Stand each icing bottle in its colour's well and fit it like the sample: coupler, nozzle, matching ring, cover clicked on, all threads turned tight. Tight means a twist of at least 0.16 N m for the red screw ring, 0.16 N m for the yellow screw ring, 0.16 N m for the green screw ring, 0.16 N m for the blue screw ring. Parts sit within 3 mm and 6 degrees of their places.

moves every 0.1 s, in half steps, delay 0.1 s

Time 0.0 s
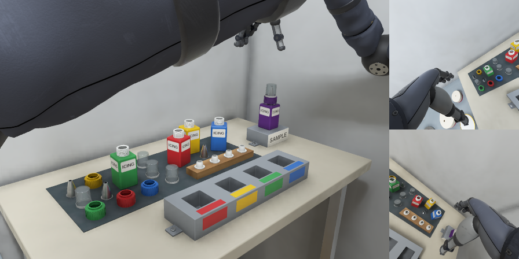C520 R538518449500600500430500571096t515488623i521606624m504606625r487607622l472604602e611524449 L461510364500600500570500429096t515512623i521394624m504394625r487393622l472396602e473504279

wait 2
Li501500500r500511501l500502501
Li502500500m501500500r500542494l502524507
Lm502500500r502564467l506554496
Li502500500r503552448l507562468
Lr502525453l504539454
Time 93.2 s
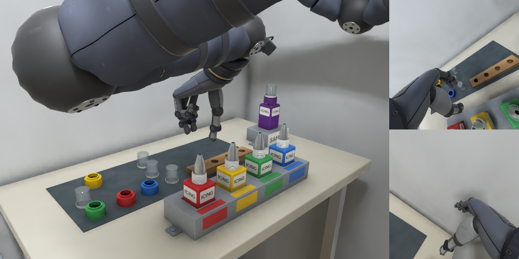C520 R509513489500600500430500571096t515488623i521606624m504606625r487607622l472604602e598501459 L501558409500600500570500429048t515485625i524422625m506422626r490460566l478461559e471510325

L389552464e484484422
L396556466e491488435
L410560469e497494450
L431558477
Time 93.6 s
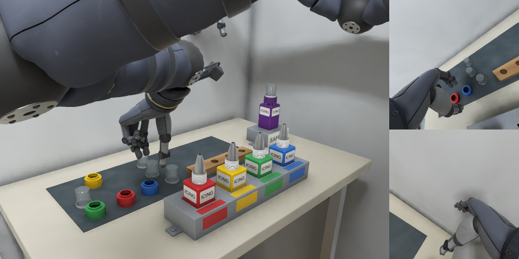C520 R509513489500600500430500571096t515488623i521606624m504606625r487607622l472604602e598501459 L477569401500600500570500429048t515485625i524422625m506422626r490460566l478461559e468506308

L458548485
L482534492
L493518498
L500508500
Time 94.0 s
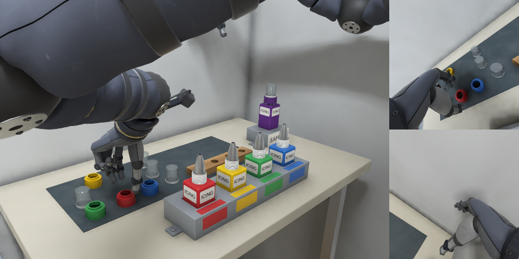C520 R509513489500600500430500571096t515488623i521606624m504606625r487607622l472604602e598501459 L467580397500600500570500429048t515485625i524422625m506422626r490460566l478461559e468507303

L500502500
hold
hold
L500500500500502500500
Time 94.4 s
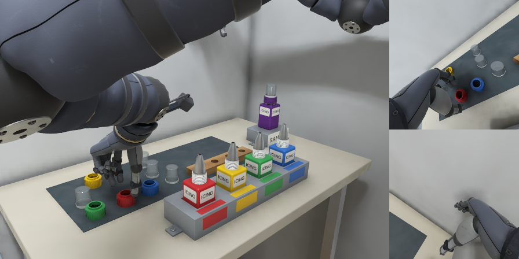C520 R509513489500600500430500571096t515488623i521606624m504606625r487607622l472604602e598501459 L466581397500600500570500429048t515485625i524422625m506422626r490460566l478461559e469508303

hold
hold
L500514500t500495500i500505500m500506500
L500530500
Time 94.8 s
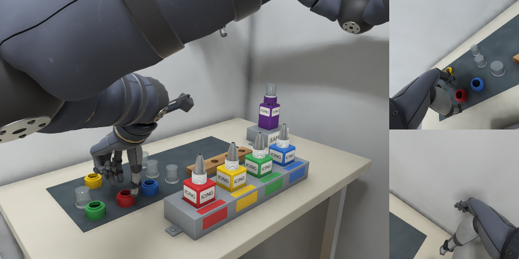C520 R509513489500600500430500571096t515488623i521606624m504606625r487607622l472604602e598501459 L466581397500600500570500428048t515485625i524422625m506422626r490460566l478461559e469508303

L501532499t500495500
L501526499t500495500i500505500m500506500
L500516500t500496500m500506500
Lt500495500i500504500m500506500
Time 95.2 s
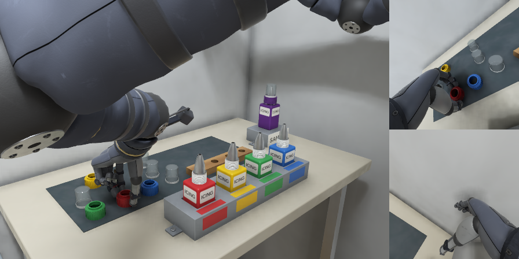C520 R509513489500600500430500571096t515488623i521606624m504606625r487607622l472604602e598501459 L466587397500600500570500428035t515479625i524429625m506430626r490460566l478461559e470511304

Lt500500499i500504500m500500499
Li499505500m500499499
Lt500495499i499501500m500503499
Lt501488498i499502499m500507498r500500498l501499499
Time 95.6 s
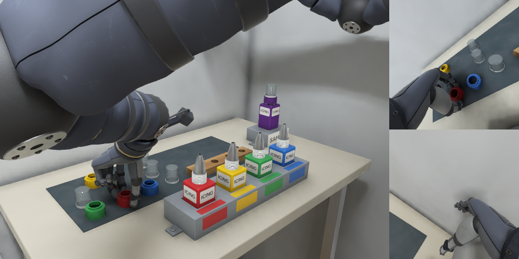C520 R509513489500600500430500571096t515488623i521606624m504606625r487607622l472604602e598501459 L466588397500600500570500428034t515480624i524432626m506431625r490460566l478461559e470511304

Lt501485498i499503499m500508499r500500497l501499497
L501496499
L501480499500498500500i500505499m500507498r500500497
L503458500m500508497r500500497l501500498e487478495
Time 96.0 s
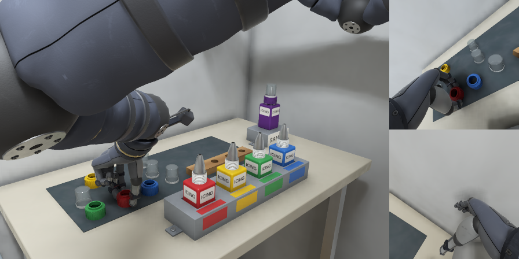C520 R509513489500600500430500571096t515488623i521606624m504606625r487607622l472604602e598501459 L467587397500600500570500428031t515477624i523431625m506431626r490460563l479460557e470511304

L516426496500494500500l501500498
L530402491500490500500t501487497i499505499r500500497l500500498
L550394483500486500500t501486497m499508497l500500498
L567400475500484500500t501484497i499506499m499509497r500499497l500500498e490478501
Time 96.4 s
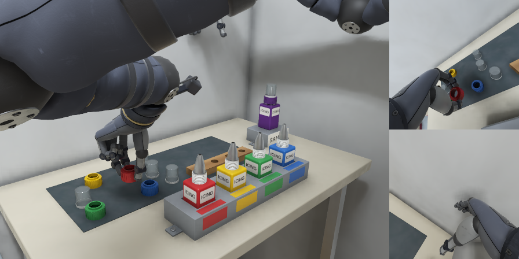C520 R509514489500600500430500571096t515488623i521606624m504606625r487607622l472604602e598501459 L471570396500600500574500433031t515477624i524432625m507432626r490460560l479460554e468506302

L584416470499482499500t501483496i499507498m499510496l500499498e494488514
L593432468499482499500l500499498e501504527
L597452466499482499500r499499498e507520537
L593472468500484500500l500499499e513528546
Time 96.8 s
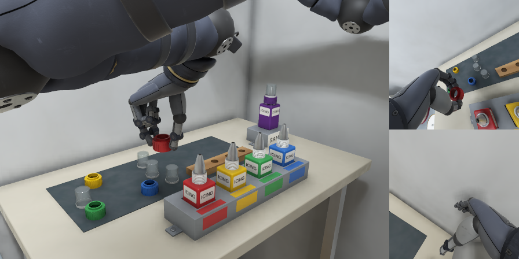C520 R509513489500600500430500571096t515488623i521606624m504606625r487607622l472604602e598501459 L489553389500600501582500443030t515477625i524432625m506432625r490459557l479459552e466504304

L573494475500490500500
L549512485499494499500r500498499
L524516494
L509512497
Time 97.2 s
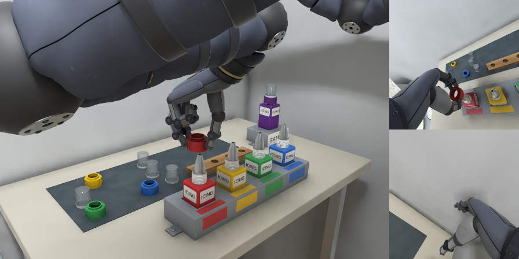C520 R509513489500600500430500571096t515488623i521606624m504606625r487607622l472604602e598501459 L503552384500600500586500449030t515477625i524432625m506432625r490458556l478459551e469509311

hold
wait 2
L500502500
L499504501
L500514500
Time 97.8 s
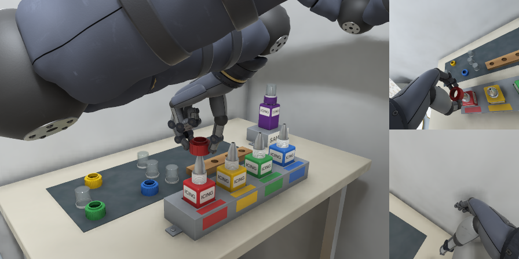C520 R509513489500600500430500571096t515488623i521606624m504606625r487607622l472604602e598501459 L503553384500600500586500449030t515477625i524432625m506432625r490457556l478459551e470511312

L500524500
L501530499t500483496i499506499
L500532500
L500532500
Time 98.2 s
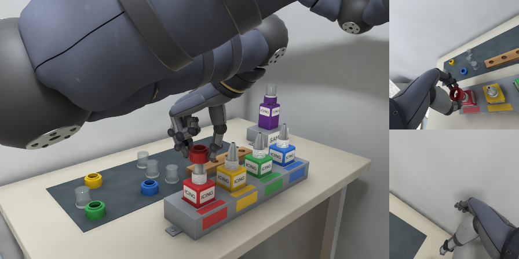C520 R509513489500600500430500571096t515488623i521606624m504606625r487607622l472604602e598501459 L503558384500600500586500449030t515477625i524432625m506432625r490457556l478459551e471512311

L501528499
L500520500
L500514500
hold
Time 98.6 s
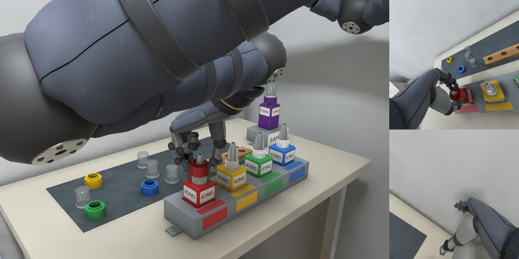C520 R509513489500600500430500571096t515488623i521606624m504606625r487607622l472604602e598501459 L503564384500600500586500449030t515477624i524432625m506432625r490457556l478459551e472514309

hold
L500500500500542500500t500482496i500507498m500511496e480464470
L500500500500584500500t500481495
L500500497500600500500
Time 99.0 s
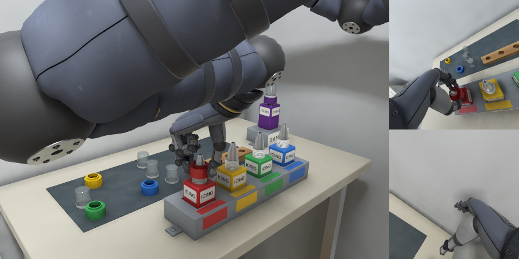C520 R509513489500600500430500571096t515488623i521606624m504606625r487607622l472604602e598501459 L503564385500600500579500439030t515477624i524432625m505432625r490457556l478459551e471512307

L500500497500602500500i499507498e475424436
L500502497501600499500
L501502499500596497500
L501502499499586499500
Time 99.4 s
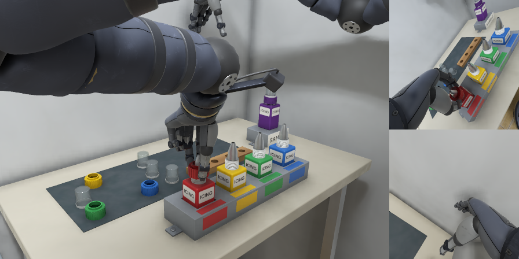C520 R509513489500600500430500571096t515488623i521606624m504606625r487607622l472604602e598501459 L503565384500600500517500401030t514477624i524432625m506432625r490457556l478459551e465496294

L500500497501576499500e481432523
L499500499501566499500
L497500500500558500500
L497500500500552500500
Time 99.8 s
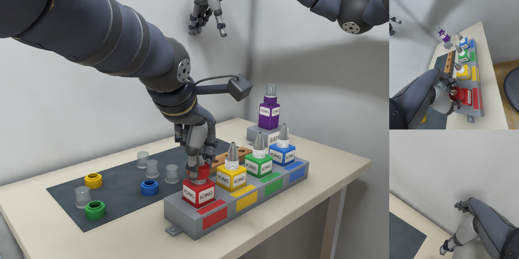C520 R509514489500600500430500571096t515488623i521606624m504606625r487607622l472604602e598501459 L503565384500600500459500409030t514477624i524432625m506432625r490457556l478459551e461482298

L499500499500552500500e498492527
L500502500500562500500e502528517
L500502500500574500500
L499500499499588499500
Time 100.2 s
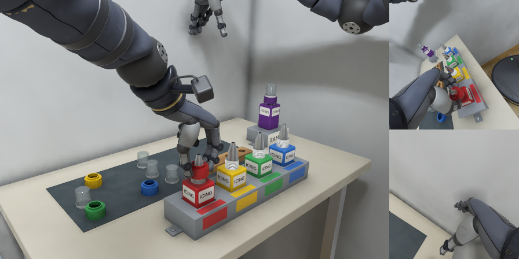C520 R509513489500600500430500571096t515488623i521606624m504606625r487607622l472604602e598501459 L503565384499600500426500433030t515477624i524432625m506432625r490457556l478459551e460480304

L500502500499598499500
L501502501500600500500e509516582
L500500503500602500500
L499500501500602500500e518502593
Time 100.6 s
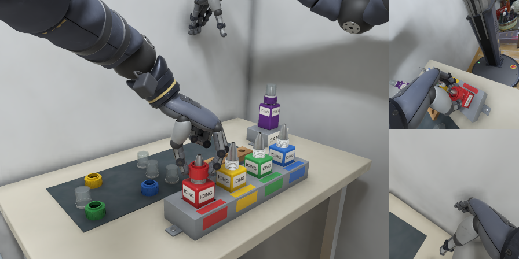C520 R509514489500600500430500571096t515488623i521606624m504606625r487607622l472604602e598501459 L503565384500600500400500496030t514477624i524432625m506432625r490457556l478459551e461485317

L500500500500602500500
L500500500500602503500
L499500501500594503500e526494574
L499500501499558501500
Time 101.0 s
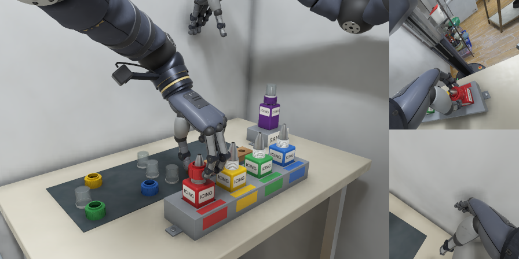C520 R509513489500600500430500571096t515488623i521606624m504606625r487607622l472604602e598501459 L503565384501600500425500566030t514477624i524432625m506432625r490457556l478459551e466486335

L500500500499522501500
hold
hold
hold
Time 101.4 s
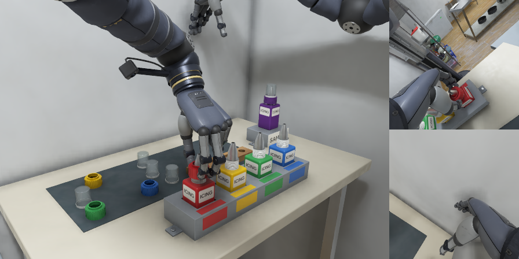C520 R509513489500600500430500571096t515488623i521606624m504606625r487607622l472604602e598501459 L503565384500600500445501583030t514477624i524432625m506432625r490457556l478459551e468485341

L501500501500498500500t501486497i499506499m500509497
L500500500500496500500t500495499i500502500m500503499
L500500500500494500500t500501500i500499500m500499500
L500500500500484500500t500502500i500498500m500498500
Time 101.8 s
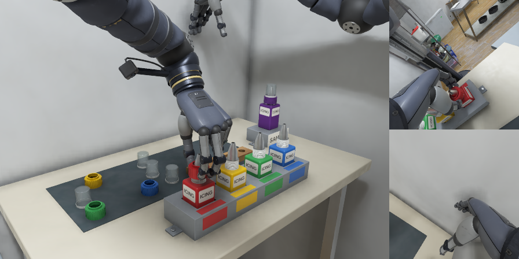C520 R509513489500600500430500571096t515488623i521606624m504606625r487607622l472604602e598501459 L503565384500600500444500583031t515477624i524431625m506431625r490457556l478459551e468485341

L500500500501450501500t500503500i500497500m500497500e486500464
L499500499501414501500t500504500i500496500m500496500
L499500499501398499500t500504500i500495500m500494500r500502504l500501501e474504420
L500502497501396499500i500496500m500496500r500501504l501502505
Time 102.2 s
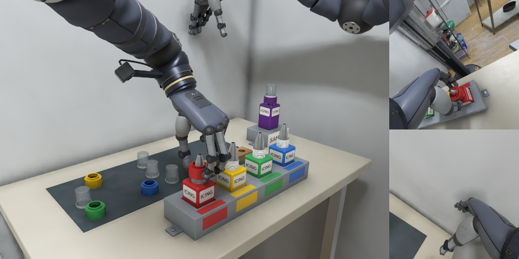C520 R509514489500600500430500571096t515488623i521606624m504606625r487607622l472604602e598501459 L503565385499600500418499557038t514480624i524428625m506428625r490457556l478459551e465486333

L500500497500394500500r500502507l500501504e482498407
L501498499500394500500t501500500r500500504l500501503
L501500499500396500500r500500503l500500502e491486415
L501500499503400500500r500500502
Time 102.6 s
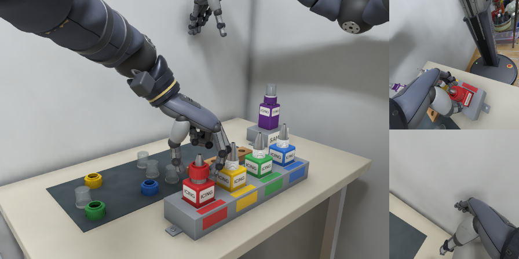C520 R509513489500600500430500571096t515488623i521606624m504606625r487607622l472604602e598501459 L503565384500600499402499481044t514483624i524424625m506424626r490459562l478460555e461485314

L501500499503414500500r500500502l501500502e497474450
L501498499501430499500r500500502
L503498500500440500500r500500502l500500502
L503500500500446500500r500501501l500500502
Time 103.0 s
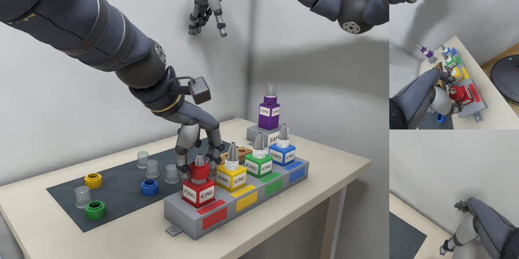C520 R509513489500600500430500571096t515488623i521606624m504606625r487607622l472604602e598501459 L503565384500600500433500426044t515483624i524424625m506424626r490459564l479460557e460480302

L503500500500446500500r500501501
L501500499500442500500
L500500500500434500500
L499500501500424500500
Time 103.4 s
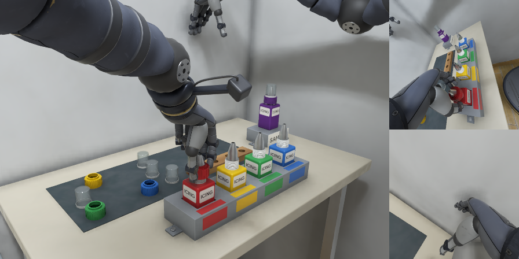C520 R509514489500600500430500571096t515488623i521606624m504606625r487607622l472604602e598501459 L503565384500600499469499405044t515483624i524424625m506424626r490460566l478461559e462485296

L499500501501412501500
L500500503501400501500e520572528
L501500504501394501500
L500498503500394503500
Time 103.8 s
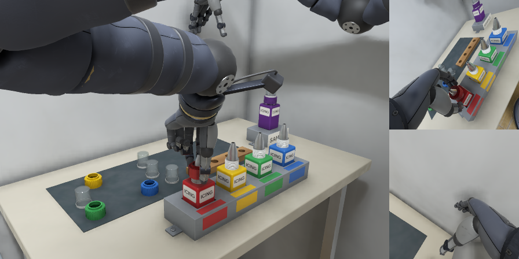C520 R509513489500600500430500571096t515488623i521606624m504606625r487607622l472604602e598501459 L503565384501600500533499405044t515483624i524424625m506424626r490460566l478460559e466499295

L500500503499394501500e534576586
L501502501499394501500
L503502500499412501500
L503500500497438500500e528532556
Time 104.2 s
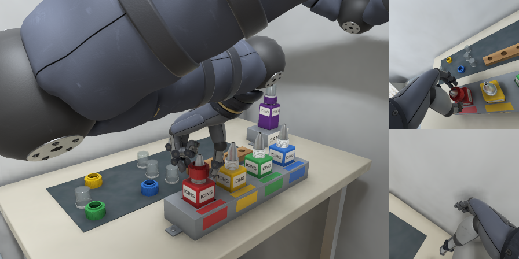C520 R509513489500600500430500571096t515488623i521606624m504606625r487607622l472604602e598501459 L503565384500600501591500458044t515483624i524424625m506424626r490460566l478460559e473516312

L503500500497456500500e489466570
L500500500499466501500e471432574
L496500501499480501500e482452545
hold
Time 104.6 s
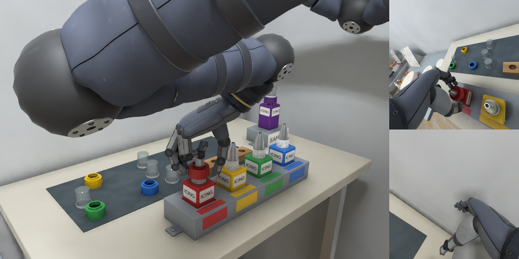C520 R509513489500600500430500571096t515488623i521606624m504606625r487607622l472604602e598501459 L503565384500600501600500494044t515483624i524424625m506424626r490460566l478460559e473513325

hold
hold
hold
L500500500500502500500t500498500i499501500m500502500
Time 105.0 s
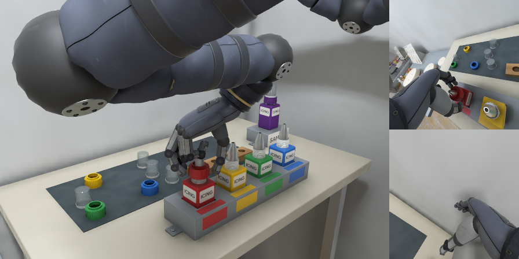C520 R509513489500600500430500571096t515488623i521606624m504606625r487607622l472604602e598501459 L503565384500600500600500497044t515483624i524424625m506424626r490460566l478460559e473511327

L500500500500504500500t500495500i499505500m500505500
Lt500495500i500505500
Lt500495500i500505500m501505500
L501500499500504500500t500496500i500505500m501505500
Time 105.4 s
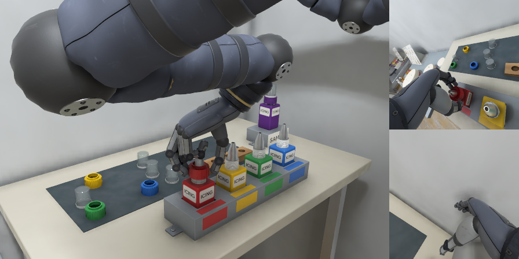C520 R509514489500600500430500571096t515488623i521606624m504606625r487607622l472604602e598501459 L503565385500600500600500495036t515479624i523428625m506428626r490460566l478460559e472510327

L500500500500514500500t500496500i499500500m500505500
L500500500500548500500t500497499i500501499m500502499
L501500499500582500500t500489498i500505499m500504498r500500498l501500498e462444451
L500500497500598500500t501483496i500509498m500507497r500500497
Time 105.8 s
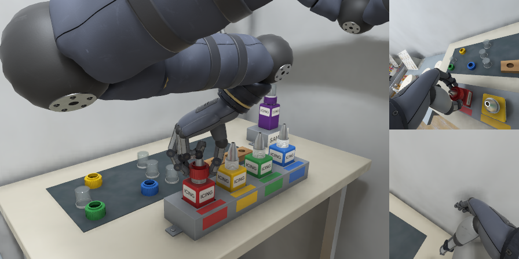C520 R509514489500600500430500571096t515488623i521606624m504606625r487607622l472604602e598501459 L503565385500600500598500479033t516477625i523429625m506431626r490460566l478460559e470508324

L499500499500600500500t501482495i499509498m500508497l501500497e466434423
L500500500501600499500t501481495i499510498m500510497r500500497
L500500500500602497500t500482495r500500497l500500498e481430427
L500500500500602500500l500500498
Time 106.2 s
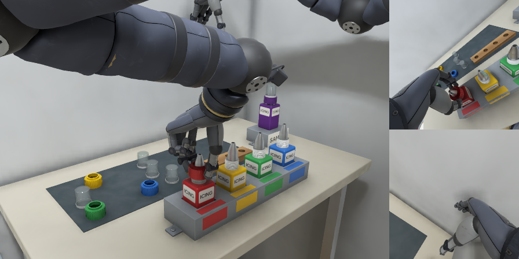C520 R509513489500600500430500571096t515488623i521606624m504606625r487607622l472604602e598501459 L503565384500600500558500418030t516475624i524430625m506431625r490460563l479460557e463494308

L500500500501600499500r500500497l500500498e490424474
L501502499500596497500
L503502500500590497500r500499497l500499498
L501500501501566499500
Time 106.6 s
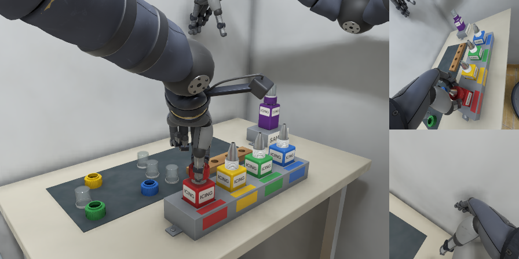C520 R509513489500600500430500571096t515488623i521606624m504606625r487607622l472604602e598501459 L503565384499600500486500401030t515475624i524431625m506431625r490460560l479460554e460477303

L499500501500536500500
L500500500500520500500i498509498r500499498l500499498
L501500499500516500500e506470533
L500500497499516499500e505480523
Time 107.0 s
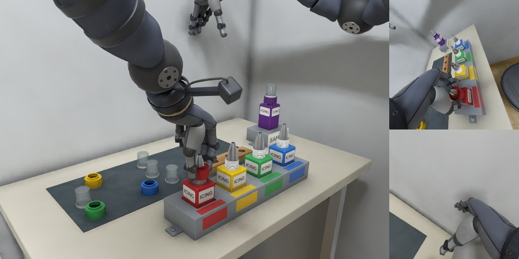C520 R509514489500600500430500571096t515488623i521606624m504606625r487607622l472604602e598501459 L503565384500600500453500412030t515476624i524431625m506431625r490459558l478459552e460462315

L500500500499516501500t501481495r499499499e504492516
L499500501499516501500e500502503
L500500500500516500500
L501500499501516499500
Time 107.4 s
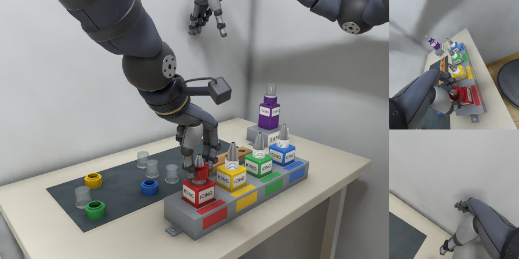C520 R509514489500600500430500571096t515488623i521606624m504606625r487607622l472604602e598501459 L503565384500600500444499417030t516476624i524431625m506431625r490458556l478459551e461460318

L501500499500516500500
L500500500500520500500
Re500500500 L500500500500540500500e497566467
L500500500500562500500
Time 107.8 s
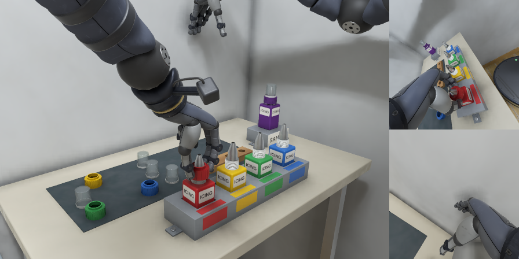C520 R509513489500600500430500571096t515488623i521606624m504606625r487607622l472604602e598501459 L503565384500600500433500425030t516476624i524431625m506431625r490458556l478459551e460468312

L499500499500580500500
L500500500500594500500e507534557
L500500500500600500500
L500500500500602500500e514510585
